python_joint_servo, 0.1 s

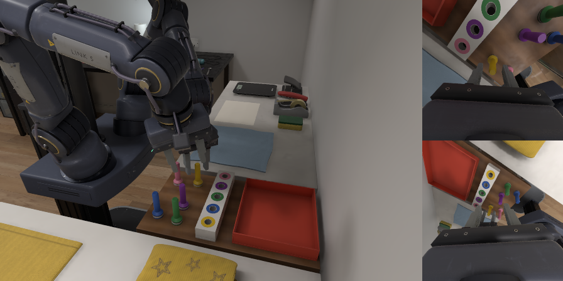R joints 8 13 -2 87 -2 77 47, 450 -288 202, 4 29 -96, -83 -52 -19, 50. L joints -40 52 6 82 -22 62 8, 413 -124 62, 0 0 -100, -77 -64 0, 44. Torso joints 430. Base. Camera 623 -733 529, -23 83 -51, 97 26 -1
right.servo_j([0.134, 0.232, -0.030, 1.520, -0.042, 1.343, 0.823])
right.gripper.move(0.050)
left.servo_j([-0.702, 0.914, 0.108, 1.440, -0.382, 1.074, 0.138])
left.gripper.move(0.044)
torso.move(0.430)
base.move(0.000, 0.000, 0.000)

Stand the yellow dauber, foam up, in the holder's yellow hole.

right.gripper.move(0.049)
left.servo_j([-0.699, 0.920, 0.106, 1.444, -0.385, 1.061, 0.138])
base.move(0.000, 0.000, -0.001)
